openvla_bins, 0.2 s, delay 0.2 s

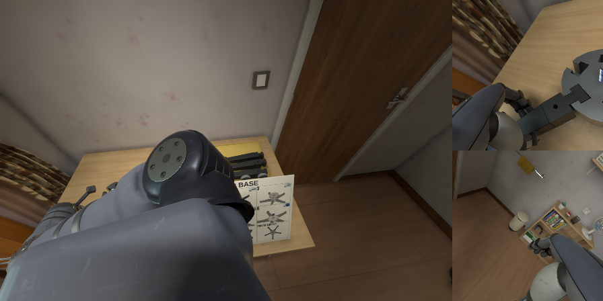R 490 340 12, 0 67 74, 95 -23 21, 96, tips 15 -12 123, 21 106 124, 4 106 125, -13 107 122, -28 104 102. L -600 291 742, 11 64 76, 89 28 -36, 26, tips 14 -27 124, 24 -68 125, 6 -68 125, -10 -43 56, -22 -42 51. Base. Head 72 48. Camera 786, 0 -67 -74

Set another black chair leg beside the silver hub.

128 128 128 128 128 128 255 128 128 128 128 128 128 128 128 128 128 128 128 128 128 128 128 128 128 128 128 128 92 128 131 128 128 125 128 128 125 128 128 128 128 128 128 128 128 128 128 128 128
